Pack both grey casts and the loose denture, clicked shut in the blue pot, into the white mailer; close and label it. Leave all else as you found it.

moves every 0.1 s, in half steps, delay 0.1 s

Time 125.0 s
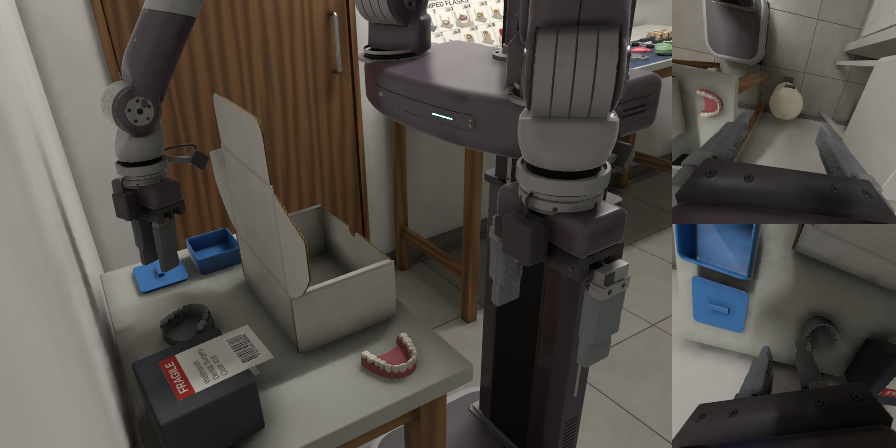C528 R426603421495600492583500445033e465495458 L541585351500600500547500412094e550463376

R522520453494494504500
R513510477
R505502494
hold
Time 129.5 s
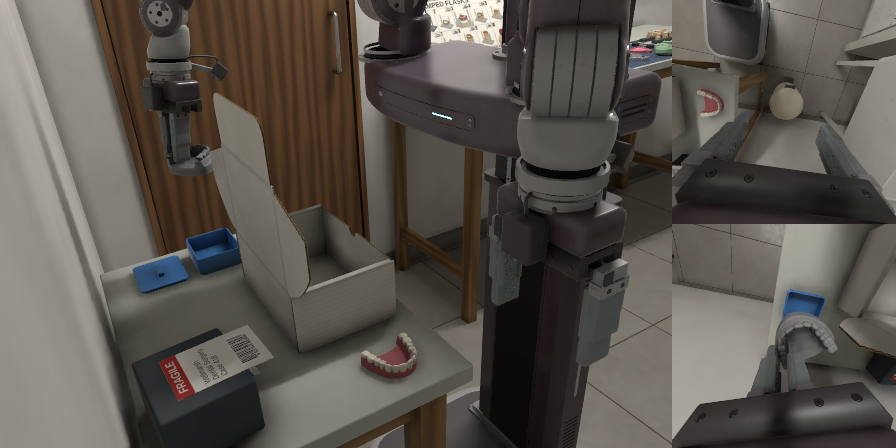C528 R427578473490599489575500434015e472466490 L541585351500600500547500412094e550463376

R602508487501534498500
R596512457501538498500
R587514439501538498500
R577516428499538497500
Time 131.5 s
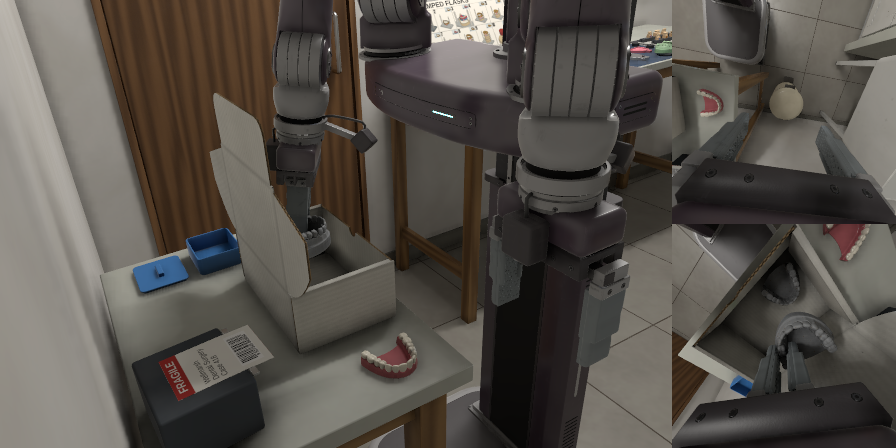C528 R478592424486599502491500400015e500476455 L541585351500600500547500412094e550463376

R487574494498506499500
R486574493
R488566497499502502500
R494554499
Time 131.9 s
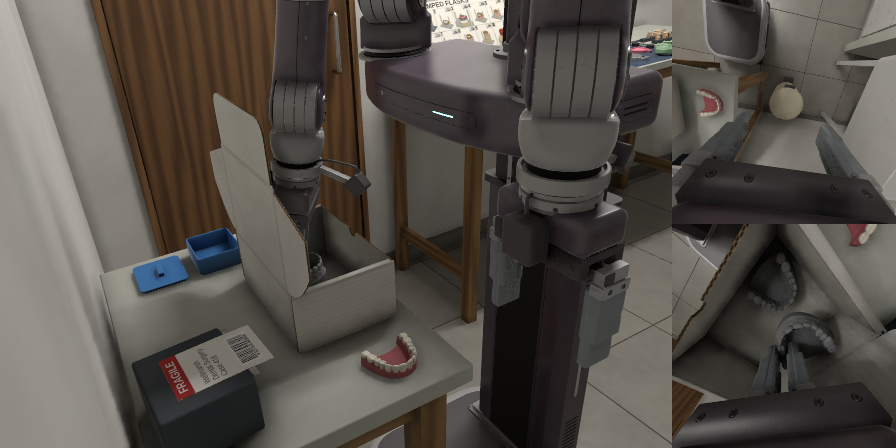C528 R475607422487599503485501401015e496488449 L541585351500600500547500412094e550463376

R497544501497500501500
R501536503
R501528503
R501516503
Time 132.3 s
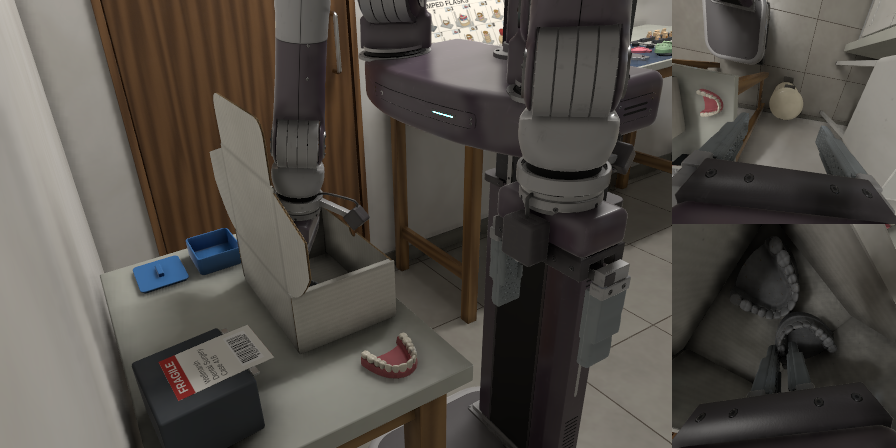C528 R474617421486599502485500401015e494498446 L541585351500600500547500412094e550463376

hold
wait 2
R501498503
hold
R501498503500500500512
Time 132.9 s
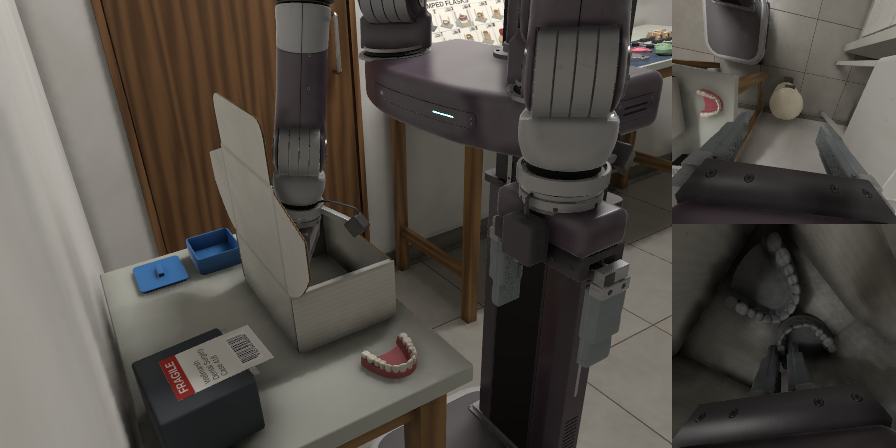C528 R474619421486599502485500401015e494499446 L541585351500600500547500412094e550463376

hold
hold
hold
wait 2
R501478503
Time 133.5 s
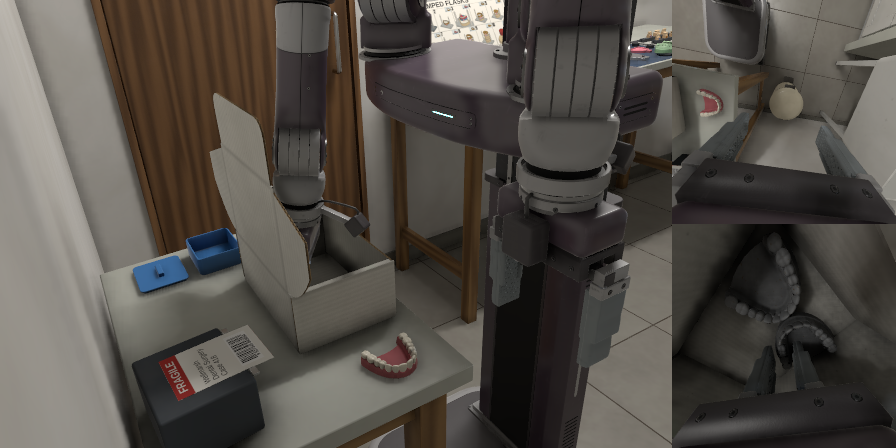C528 R474619422486599502485500401027e494499446 L541585351500600500547500412094e550463376

R503454499
R518432482499502497500
R537422464500504496503
R553422450500506496500
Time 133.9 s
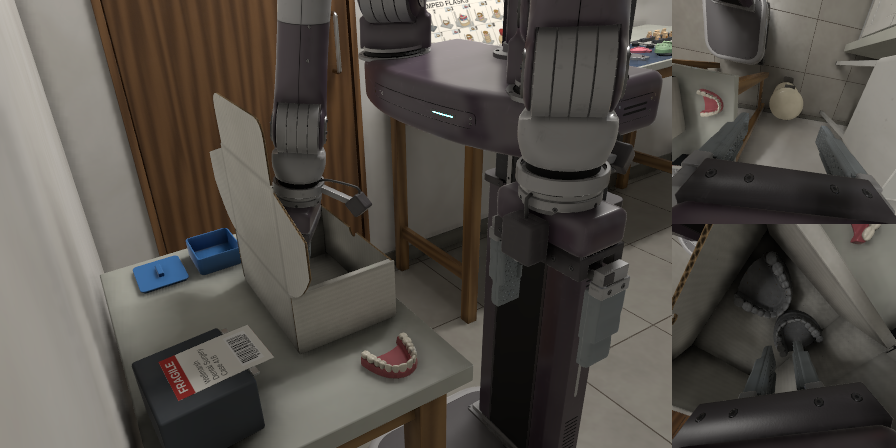C528 R476609419487599502484500401028e496492447 L541585351500600500547500412094e550463376

R560428440499508493500
R567446430499506493500
R570468423499506493503
R568504422499506493500
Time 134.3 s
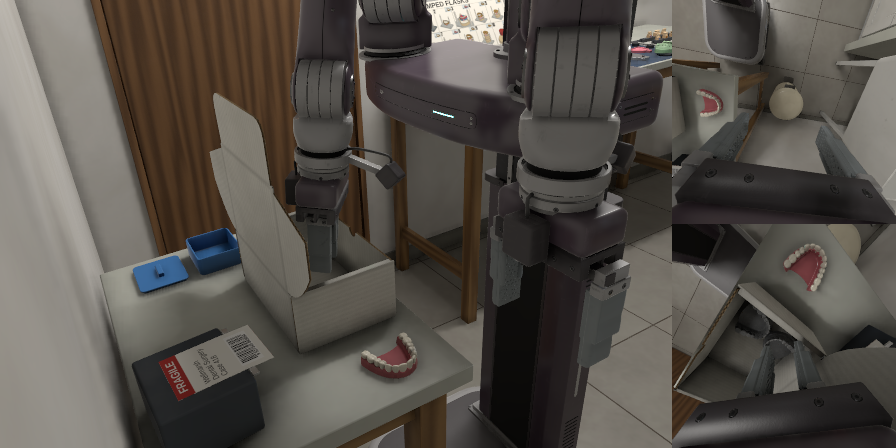C528 R489596405491600502480500402033e504484446 L541585351500600500547500412094e550463376

R564534422499506493500
R560554425497508492500
R555558431495510491500
R545548448495508491500
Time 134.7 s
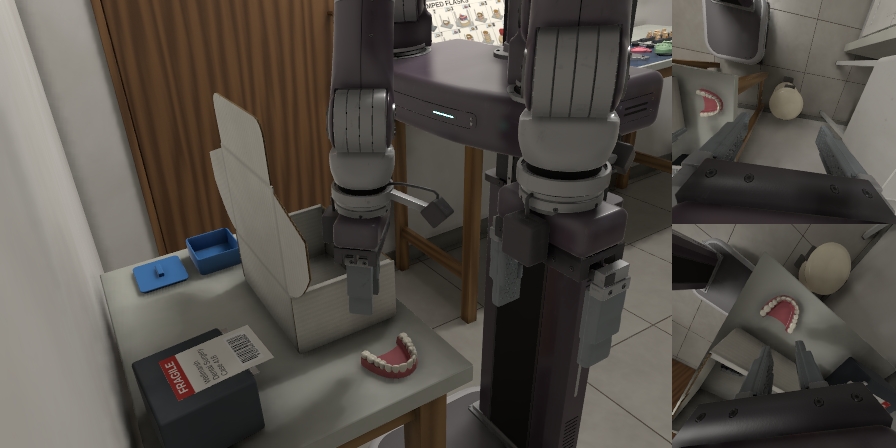C528 R501603388496600502474501403033e511494436 L541585351500600500547500412094e550463377

R532534466496504494500
R517518484497502496500
hold
hold
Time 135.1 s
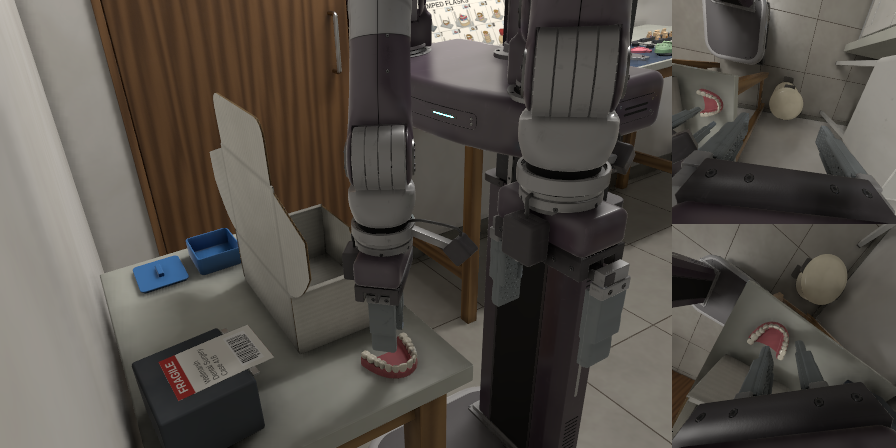C528 R506610382500600501471501404033e513505432 L541585351500600500547500412094e550463377

hold
R501518503
R501536503
R501546503
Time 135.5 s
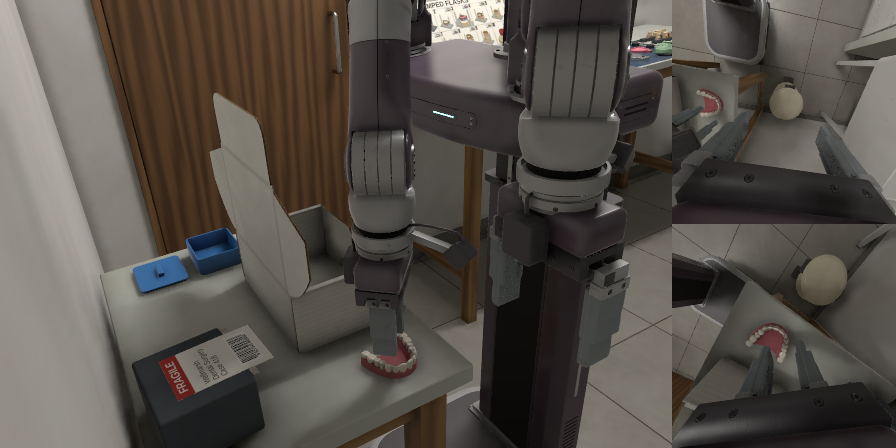C528 R506612382500600500471500404033e513506431 L541585351500600500547500412094e550463377

R499544502
R499538502
R501530503
R501516503
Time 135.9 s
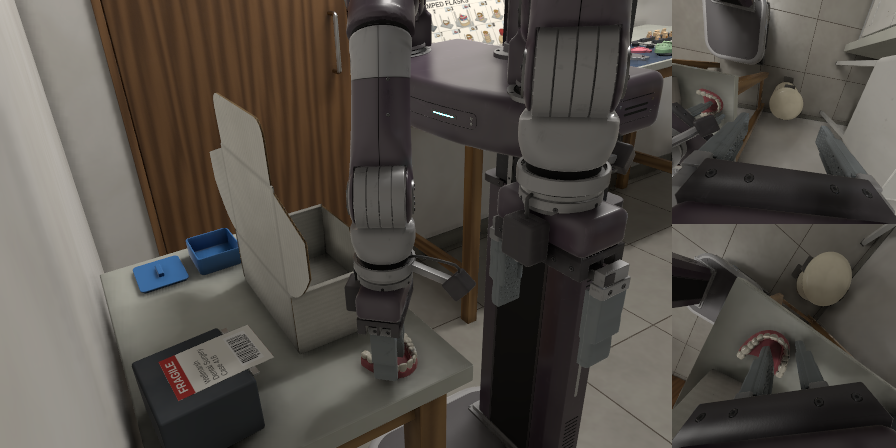C528 R506621382500600500471500404033e513514430 L541585351500600500547500412094e550463377

hold
hold
R501498503498502499495
hold
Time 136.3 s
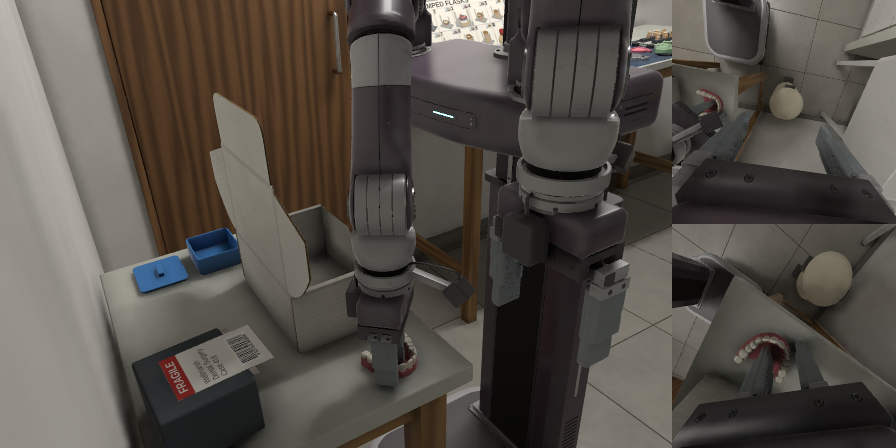C528 R506623382500600500471500404029e513516430 L541585351500600500547500412094e550463377

R501498503500500500495
hold
R501498503500500500495
hold
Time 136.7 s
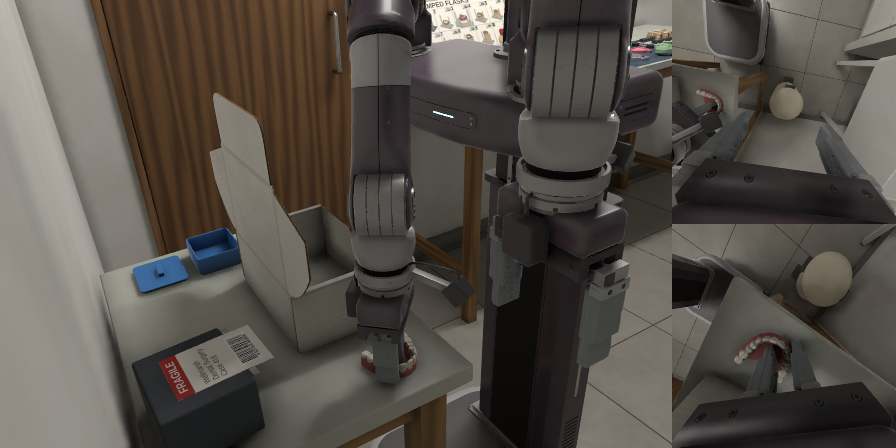C528 R506623382500600500471500404018e513516430 L541585351500600500547500412094e550463377

R501498503500500500495
hold
hold
hold
R499478502499500502495
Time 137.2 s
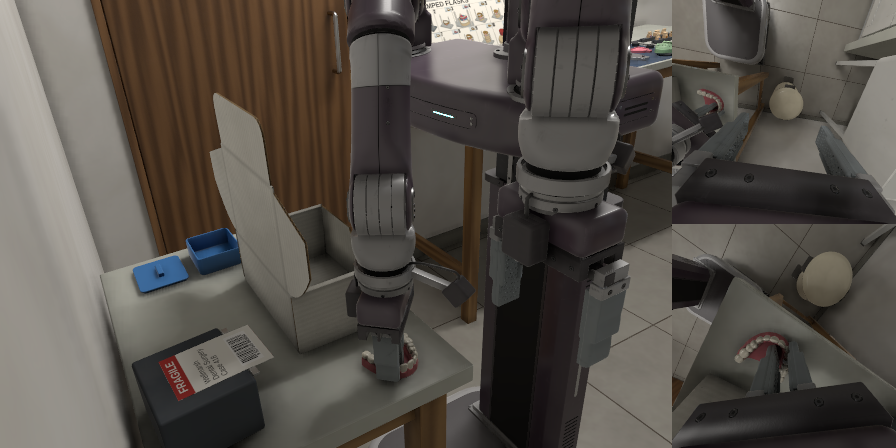C528 R506623382500600500471500404016e513516430 L541585351500600500547500412094e550463377

R498456504
R497428510500502500500
R493408519501504498500
R485400531500508500500
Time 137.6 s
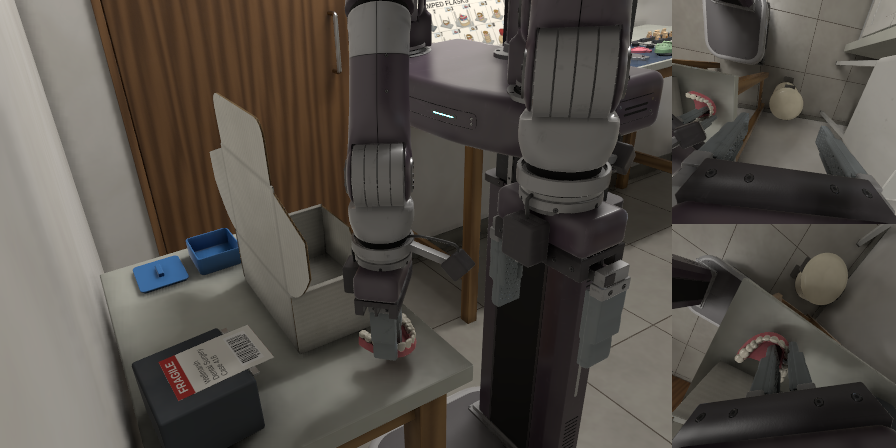C528 R506612383500600499470499405016e513508431 L541585351500600500547500412094e550463377

R477404544502512501500
R466416561503516499500
R460428574503520499500
R456442583502522501500
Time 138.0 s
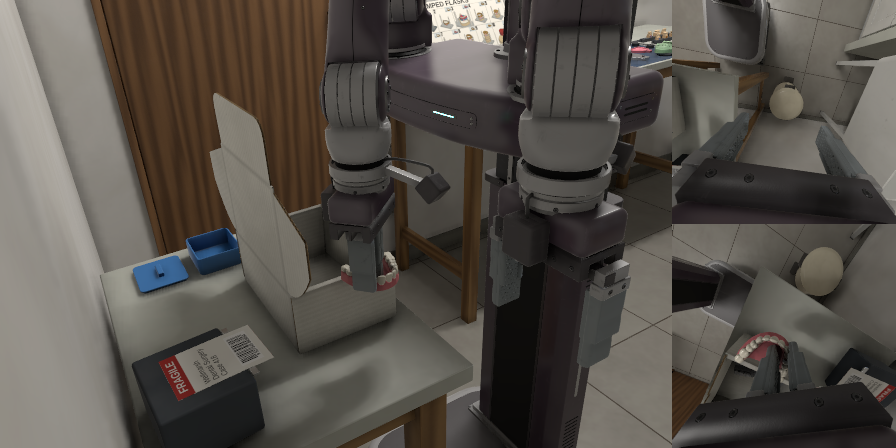C528 R500594393500600499461499408016e510489439 L541585351500600500547500412094e550463377

R451454589502524501500
R448468595503526499500
R447478597503526499500
R447488597502526501500
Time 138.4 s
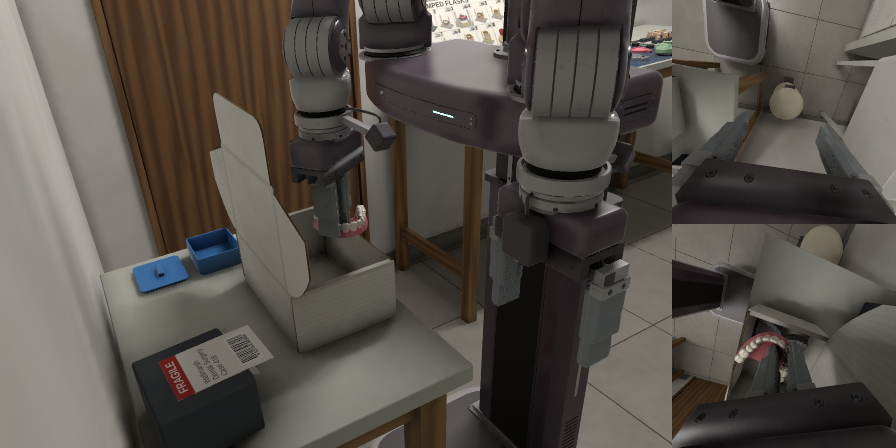C528 R491585411501600499445499416016e505475452 L541585351500600500547500412094e550463376

R446494598502526501500
R445498600502526501500
R446500598502526501500
R447502597502528501500
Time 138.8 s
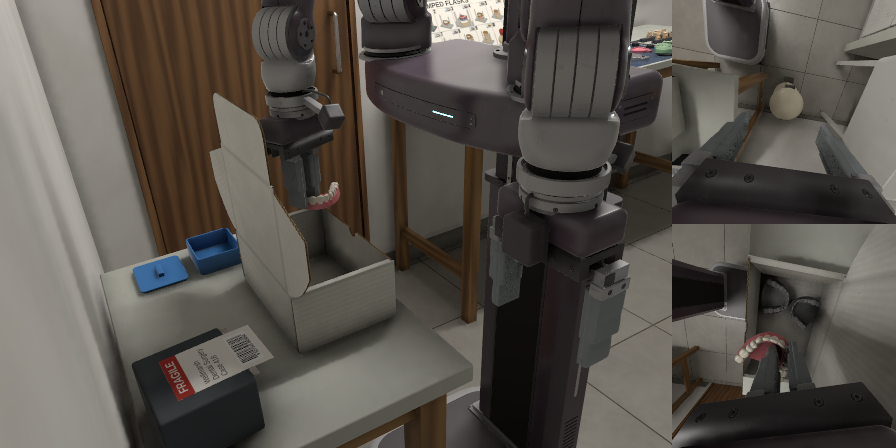C528 R480584431501600498431499428016e499469463 L541585351500600500547500412094e550463376

R445504596502528501500
R441506596502530501500
R439508595502532501500
R436510591504534502500
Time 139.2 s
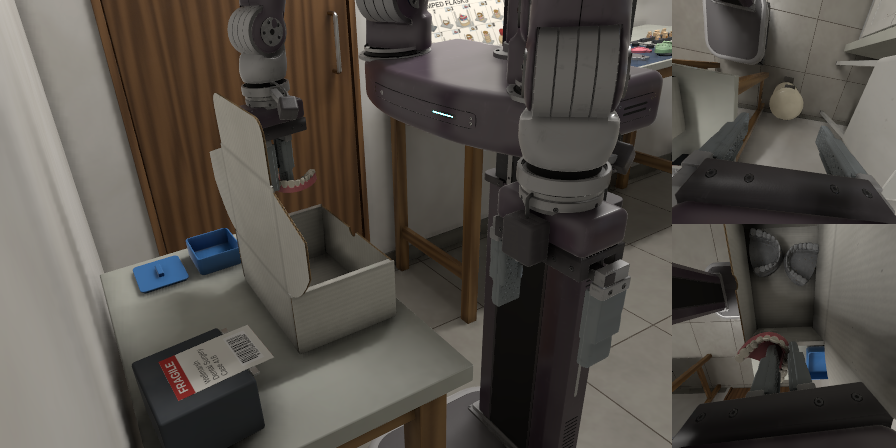C528 R468585451501600498417500444016e492467473 L541585351500600500547500412094e550463376

R434512588504536502500
R429516584502540501500
R424520579502544501500
R415526561502550501500
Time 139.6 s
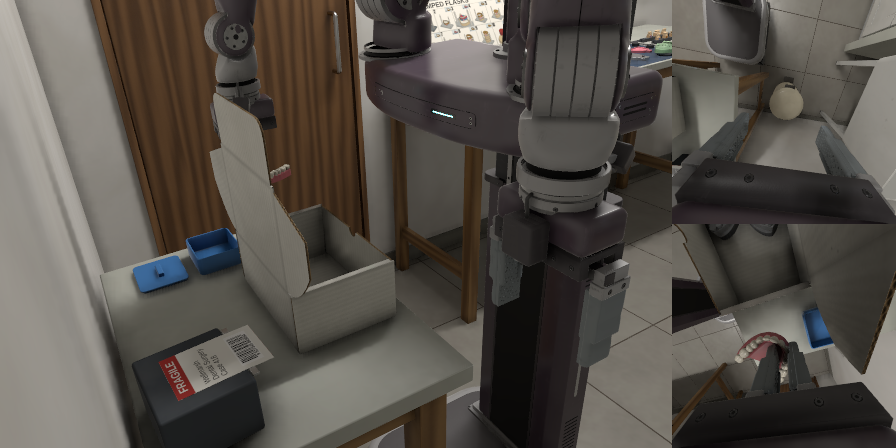C528 R454589469501600499405500469016e483469483 L541585351500600500547500412094e550463376

R409536541502556501500
R410548512502560501500
R417558487501560503500
R438566463501552503500
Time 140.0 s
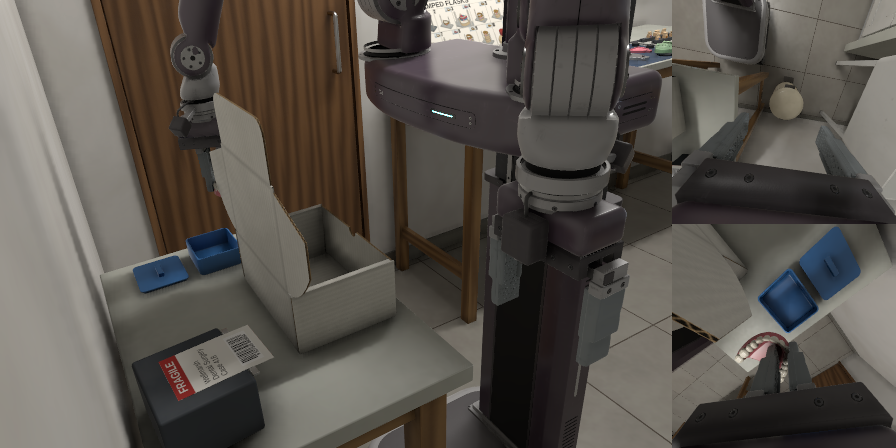C528 R436597475501600499400502509016e470478487 L541585351500600500547500412094e550463376

R460568450501540503500
R480556453501526503500
R495538464498514504500
R501518480
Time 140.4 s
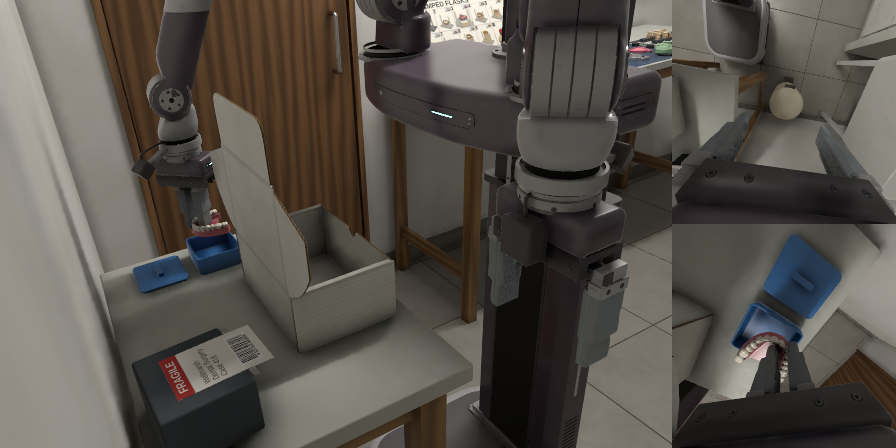C528 R428610466501600501406500534016e462492480 L541585351500600500547500412094e550463376

hold
hold
hold
R504510502
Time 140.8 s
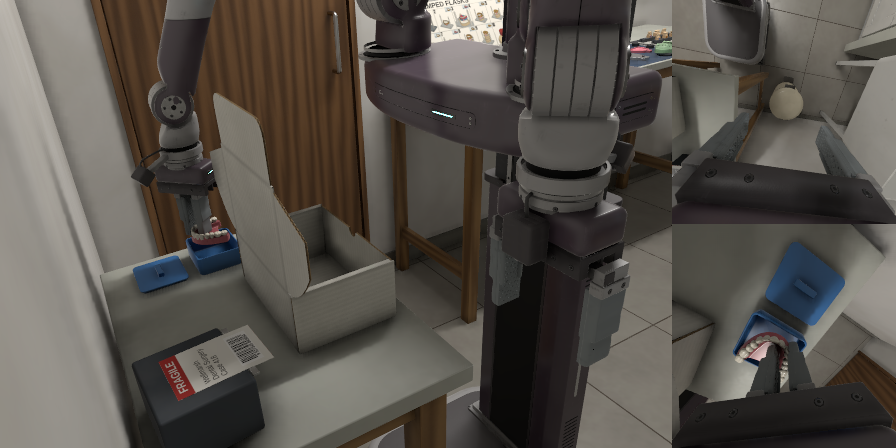C528 R428611465500600499406500535016e461494479 L541585351500600500547500412094e550463376

R505518503500498500500
R507522503
R507518503
R505522503
